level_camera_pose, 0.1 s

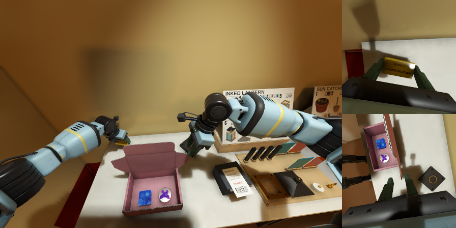R 75 392 278, -30 95 -3, -10 0 99, 31. L -306 575 467, 5 96 29, 98 0 -18, 77. Base. Camera 1380, 0 61 79, 100 0 0
R519598320470595497490500599031 L423644367505596529598500482077 B500500500

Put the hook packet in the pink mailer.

L424634367505596529598500482067
